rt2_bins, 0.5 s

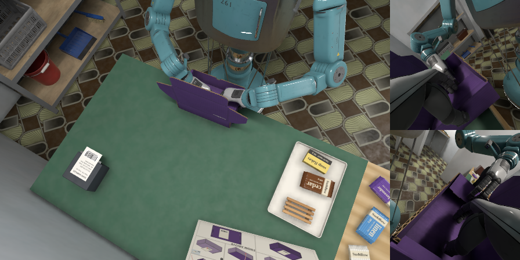R 391 -34 869, 1 0 -100, 9 100 0, 58, tips 15 12 124, 21 85 125, 4 84 125. L 392 97 921, 0 -4 -100, 0 100 -4, 58, tips 15 -10 124, 21 -83 126, 5 -83 126. Base. Camera 790 201 1847, -25 -20 -95, -41 91 -8

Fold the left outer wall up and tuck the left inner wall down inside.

0 128 128 128 128 128 128 91 128 128 128 128 128 128 128 128 128 128 128 125 144 128 128 107 128 126 128 128 130 128 127 130 128 128 128 128
